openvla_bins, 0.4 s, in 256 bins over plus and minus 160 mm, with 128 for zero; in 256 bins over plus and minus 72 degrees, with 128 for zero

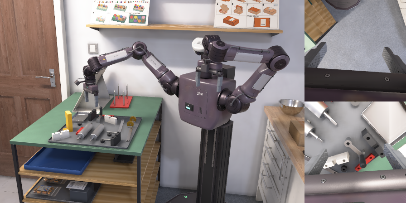R -386 6 1919, -1 94 33, -65 -26 72, 110. L 265 -71 1431, -1 94 33, 70 24 -67, 110. Base. Camera 779, 2 -95 -33

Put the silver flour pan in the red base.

79 152 143 129 83 112 255 128 128 128 128 128 128 255 128 128 128
